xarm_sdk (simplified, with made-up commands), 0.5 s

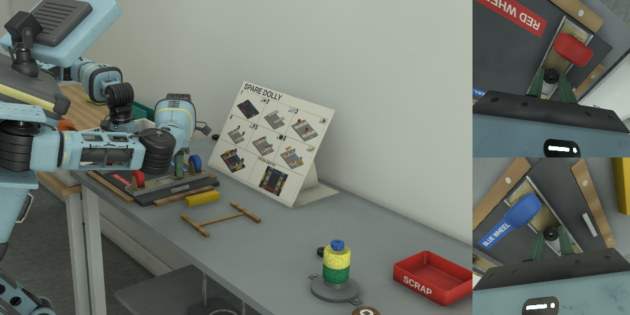R 535 36 45, -2 0 -100, -15 -99 0, 27. L 404 218 45, 0 0 -100, -50 87 0, 27. Base. Camera -17 -1820 809, 35 87 -35, 93 -37 0
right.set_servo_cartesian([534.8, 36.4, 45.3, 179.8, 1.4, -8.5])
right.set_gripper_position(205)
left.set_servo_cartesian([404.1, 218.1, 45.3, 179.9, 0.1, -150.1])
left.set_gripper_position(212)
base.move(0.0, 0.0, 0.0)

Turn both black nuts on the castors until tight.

right.set_servo_cartesian([537.2, 36.6, 45.1, 179.4, 0.1, -74.4])
right.set_gripper_position(0)
left.set_servo_cartesian([404.1, 218.0, 45.1, 179.9, 0.1, -215.7])
left.set_gripper_position(0)
base.move(0.1, -0.1, 0.0)
